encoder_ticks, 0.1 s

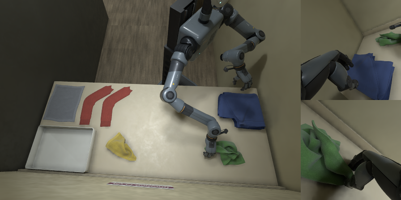R joints 24 70 -44 90 33 -64 89, 592 -504 19, 1 0 -100, 62 -79 0, 36, tips 17 21 124, 26 73 125, 6 73 124, -15 73 121. L joints 66 28 -66 124 29 -105 88, 473 -85 232, 14 -1 -99, -99 9 -14, 43, tips 17 -17 124, 26 -76 125, 6 -77 124, -15 -77 121. Torso joints 643. Base. Camera 390 -833 1196, -28 26 -92, 74 67 -4
2326,2850,1542,3070,2421,1321,3057,36,17,21,124,26,73,125,6,73,124,-15,73,121,2801,2363,1295,3463,2373,852,3050,43,17,-17,124,26,-76,125,6,-77,124,-15,-77,121,643,0,0,2048

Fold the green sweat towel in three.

2325,2846,1539,3067,2417,1323,3059,30,17,28,122,26,70,124,6,72,124,-15,68,121,2802,2362,1295,3461,2374,853,3049,42,17,-18,124,26,-76,125,6,-77,124,-15,-77,121,642,0,0,2048
